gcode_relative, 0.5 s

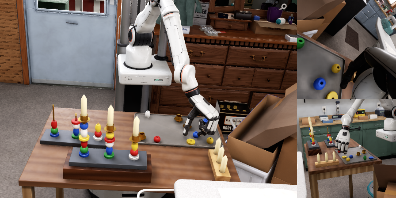R 676 234 52, 16 -15 -98, 43 90 -6, 40, tips 15 -1 176, 29 59 165, 9 62 105, -14 57 94, -30 55 84. Camera 1935 -220 874, -88 14 -45, 12 99 8

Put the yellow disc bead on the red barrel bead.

G91 G1 X0.4 Y-3.2 Z-19.1 A-2.6 B1.1 C-0.5 S40.2
